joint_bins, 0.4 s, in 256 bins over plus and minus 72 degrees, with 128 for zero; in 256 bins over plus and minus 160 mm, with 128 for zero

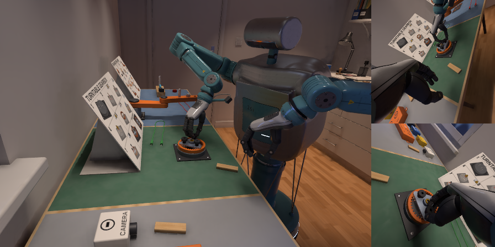R joints 135 22 -118 126 62 -67 107, 502 -53 67, 0 1 -100, 99 10 0, 16, tips 15 30 124, 23 62 125, 7 62 125. L joints 136 71 -110 116 112 -57 -20, 502 250 133, 0 0 -100, -50 87 0, 29, tips 15 -25 124, 24 -69 125, 6 -68 125. Torso joints 130. Base. Camera 996 563 440, -54 -75 -38, -82 57 5

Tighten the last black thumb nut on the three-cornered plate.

121 102 135 98 167 87 188 4 128 128 128 128 128 128 128 128 128 128 128 128 128 128 128 128 76 128 128 128 128 128 128 128 128 128 129 128 128 128
